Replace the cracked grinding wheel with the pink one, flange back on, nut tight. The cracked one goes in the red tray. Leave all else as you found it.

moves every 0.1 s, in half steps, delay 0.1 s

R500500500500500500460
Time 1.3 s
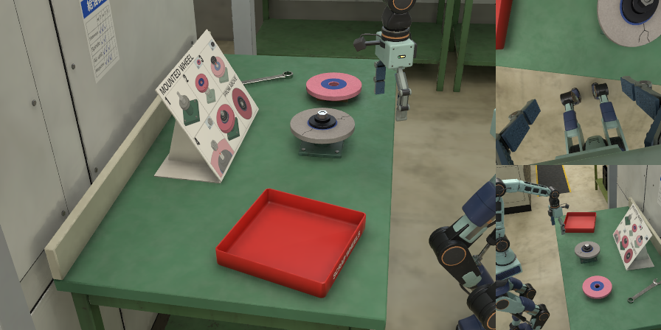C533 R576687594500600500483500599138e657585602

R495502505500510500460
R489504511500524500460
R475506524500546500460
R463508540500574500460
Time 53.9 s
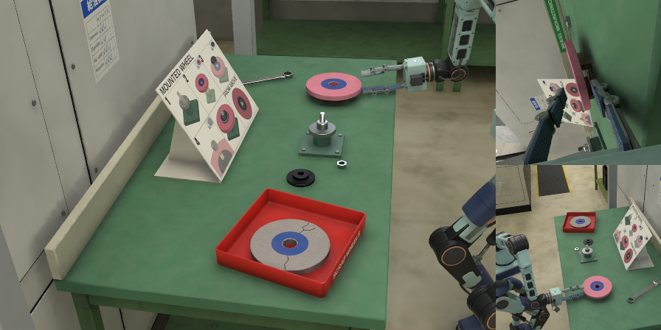C533 R581726711401512501512599500048e651634682

R452500502
R465500501
R477498500
R492500500
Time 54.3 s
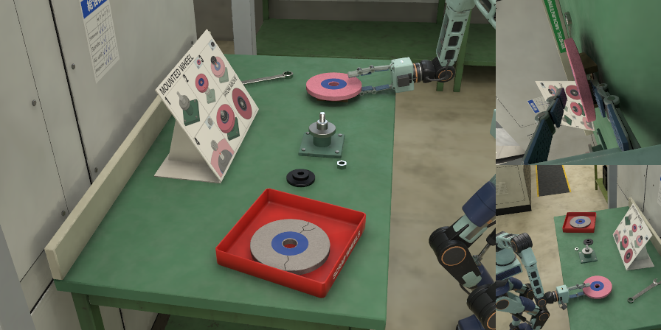C533 R572726711401512501512599500048e648635681

R498500501
hold
R500500500500500500460
R500500500500500500460
R500500500500500500460
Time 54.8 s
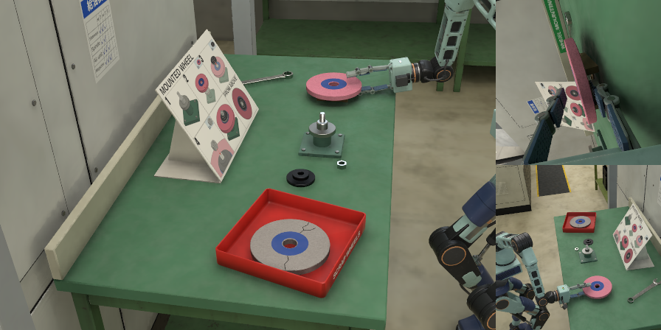C533 R572726711401512501512599500045e647635681

R500500500500500500460
R500496500
hold
hold
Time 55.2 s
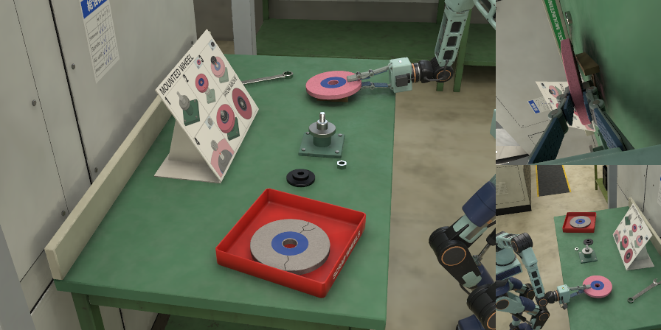C533 R572726711401512501512599500016e648635681

R502502501501500498500
hold
hold
hold
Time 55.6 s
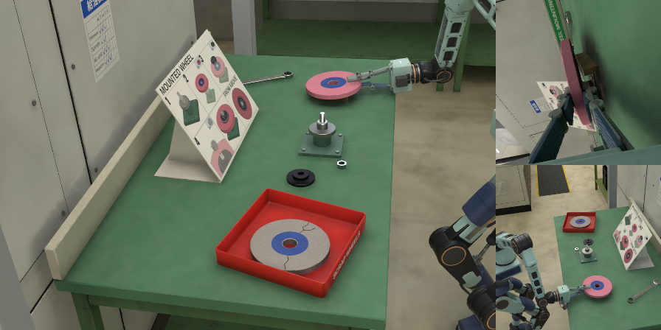C533 R572726711401511501511599499016e648636681

R502490501503500505500
R502478501503500513500
R500456500502500517500
R497440497502500517500
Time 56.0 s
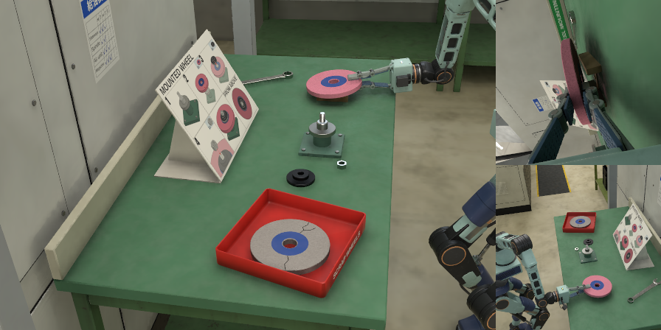C533 R572722712400506501506600500016e649635682

R495418488500496516500
R492406475500490515500
R482418443501480513500
R470446411499468510500
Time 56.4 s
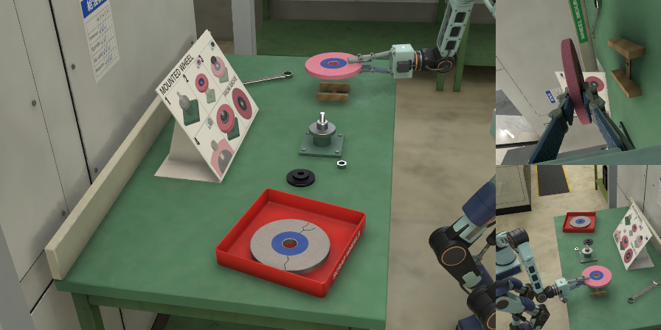C533 R571707708400499496499600500016e651627678

R462470393500462508500
R462486386500460508500
R460496378498458506500
R461498382499458504500
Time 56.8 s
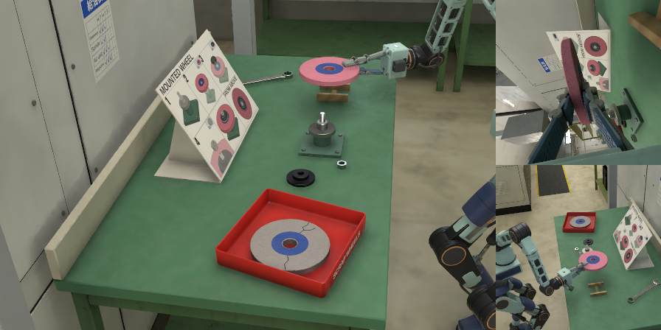C533 R563702684406497467497600499016e646624674

R461498380499458504500
R463502383498462506500
R466504394497470505500
R469504407497478503500
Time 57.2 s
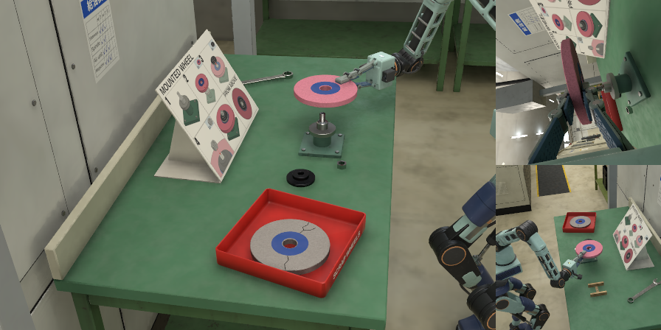C533 R554703655422497438497600498016e635626669

R475504423497484503500
R482504442497490503500
R493502471
R500498494
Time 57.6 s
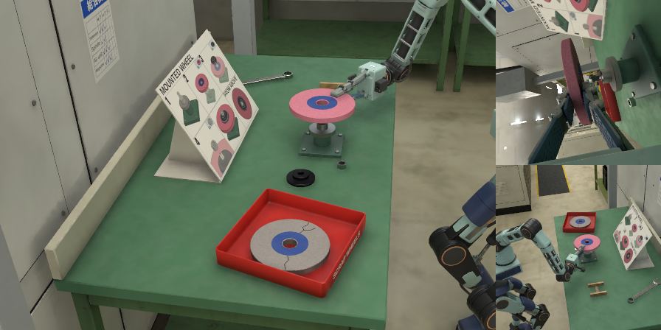C533 R550704642427497432498600498016e630627666

hold
hold
hold
R500496500495500505500
R502504501
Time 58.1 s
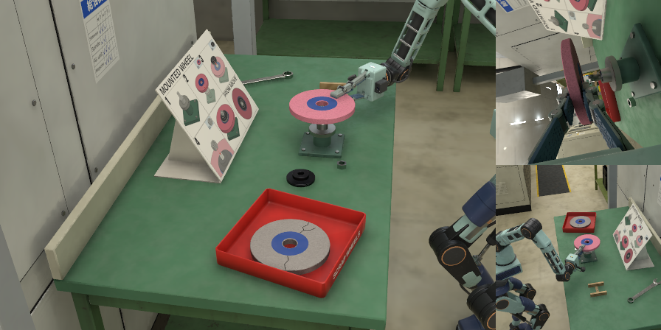C533 R550704642427497432498600498016e630626666

R502518501497500503500
R502530501
R502540499
R502538499
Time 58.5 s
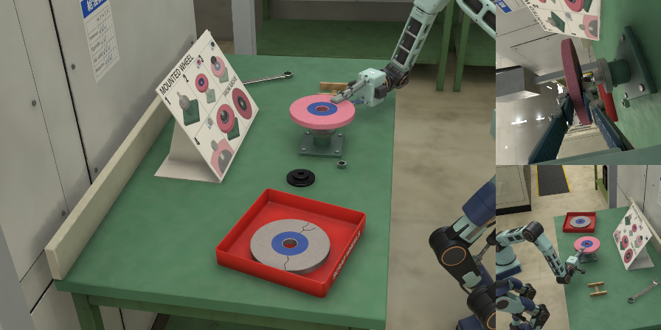C533 R550711643427496432497600497016e628633669

R502530499498500501500
R500520500
R500518500
R500516500
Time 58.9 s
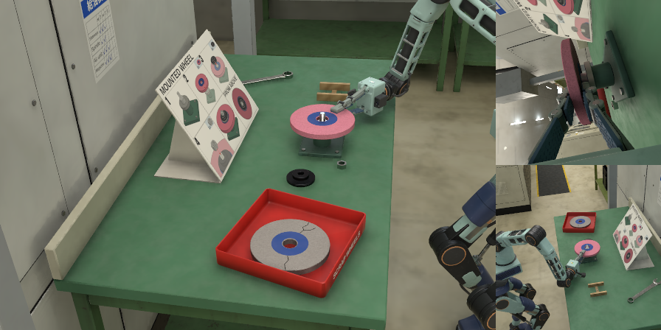C533 R550718643427497431498600498016e626638671

R500510500500500500500
hold
R501498498
hold
